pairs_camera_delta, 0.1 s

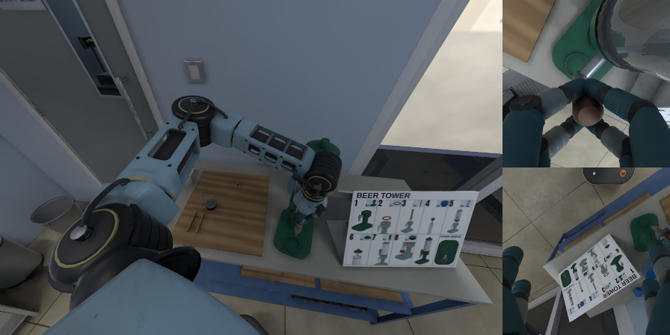R 349 52 80, 0 74 68, -75 -45 49, 112, tips 19 -66 131, 19 66 131, -19 66 131, -19 -66 131. L 165 147 527, 6 63 78, 93 -32 19, 0, tips 19 3 129, 19 -6 130, -19 -6 130, -19 3 130. Base. Head 41 42. Camera 706, 0 -74 -68

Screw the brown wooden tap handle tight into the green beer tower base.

R: position x=+0 y=+0 z=+0 rotation rx=-0.1 ry=+0.0 rz=+0.0 | L: position x=+0 y=-1 z=+0 rotation rx=-0.3 ry=-4.2 rz=-5.4 thumb thumb_x=-1 thumb_y=+6 thumb_z=+0 index index_x=+0 index_y=-1 index_z=-2 middle middle_x=+0 middle_y=-1 middle_z=-2 ring ring_x=+0 ring_y=+4 ring_z=-1 | base forward=+0 left=+0 turn_left=+0.0 | head pan=-0.1 tilt=+0.0
